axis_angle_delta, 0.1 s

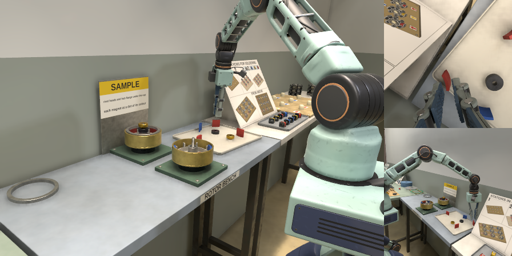R 482 -466 75, 9 -11 -99, -62 77 -14, 17. Base. Camera 61 640 358, 42 -86 -29, -89 -45 4

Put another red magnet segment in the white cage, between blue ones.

position: 0.1 -0.1 -0.6; rotation: -0.75 -0.66 -0.11 0.7
base: 0.0 0.0 0.0
